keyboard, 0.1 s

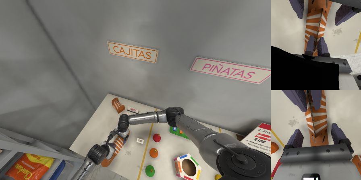R -116 785 198, -23 91 -35, -83 0 56, 86. L -161 770 134, 24 91 35, 83 0 -56, 16. Base. Camera 861, 0 76 65, 100 0 0

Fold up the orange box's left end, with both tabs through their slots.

L> x5
